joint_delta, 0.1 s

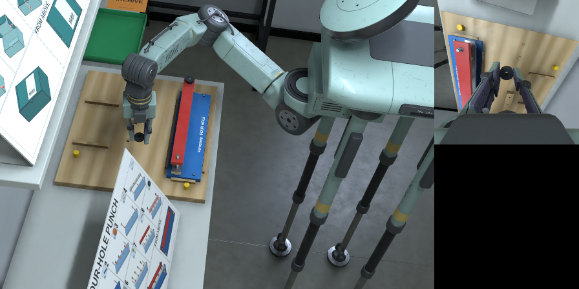R joints 37 107 -71 102 111 -104 -30, 666 140 984, 0 0 -100, 98 19 0, 26. Torso joints 598. Base. Camera 483 1234 2311, -2 -64 -77, -99 -9 10

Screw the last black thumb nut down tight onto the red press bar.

R506495517532508495245493 B500500500
